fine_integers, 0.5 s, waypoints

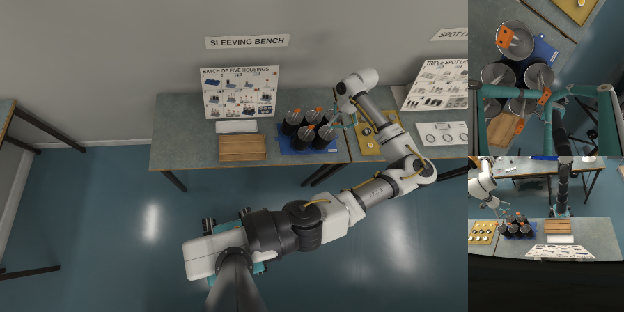R 406 -615 220, -16 3 -99, -97 19 16, 8, tips 0 -13 164, 4 8 164, -5 8 164. Base. Camera 34 -27 1159, 35 -8 -93, -24 -97 -1
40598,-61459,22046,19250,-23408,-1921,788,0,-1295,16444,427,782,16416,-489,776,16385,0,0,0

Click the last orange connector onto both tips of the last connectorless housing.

40785,-61474,21751,19249,-23405,-1890,0,0,149,15763,-823,-501,15337,964,-432,15032,4,1,2
